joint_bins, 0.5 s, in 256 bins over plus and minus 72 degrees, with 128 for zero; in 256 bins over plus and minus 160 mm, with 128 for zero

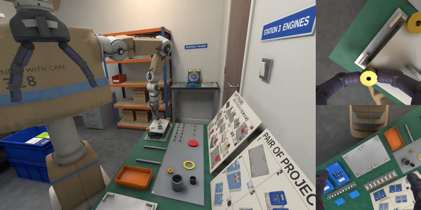R joints 134 -10 -91 85 -84 43 98, 284 10 1228, 0 0 -100, 0 100 0, 126, tips 0 -74 146, 0 74 147. L joints -15 97 -100 107 25 -9 -112, -66 556 837, -1 0 -100, 96 -28 -1, 18, tips 0 18 129, 0 -16 130. Torso joints 605. Base. Camera 674 -28 1287, -72 60 -34, 66 75 -7

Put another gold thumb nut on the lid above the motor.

128 128 128 128 128 128 128 255 128 128 128 128 128 128 123 128 132 128 128 128 40 7 128 128 128 128 129 127 128 128 128 128
